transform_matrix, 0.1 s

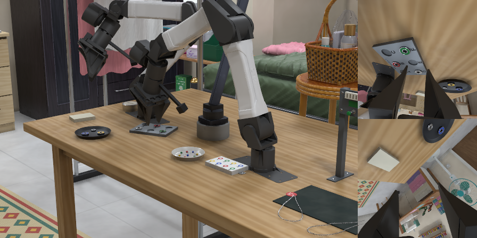R 231 -354 156, 67 3 -74, 37 85 37, 75. L 150 -102 51, -3 -46 -89, 100 6 -6, 36. Camera 1032 1407 559, -52 -81 -28, -84 55 -1
right matrix: -0.648 0.367 0.667 0.231 0.520 0.854 0.035 -0.354 -0.557 0.369 -0.744 0.156; gripper: 0.075
left matrix: -0.081 0.996 -0.026 0.150 0.884 0.060 -0.464 -0.102 -0.461 -0.060 -0.885 0.051; gripper: 0.036

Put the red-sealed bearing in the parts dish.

right matrix: -0.648 0.367 0.667 0.231 0.520 0.853 0.035 -0.354 -0.556 0.370 -0.744 0.155
left matrix: 0.113 0.992 -0.063 0.127 0.881 -0.130 -0.456 -0.126 -0.460 -0.004 -0.888 0.048
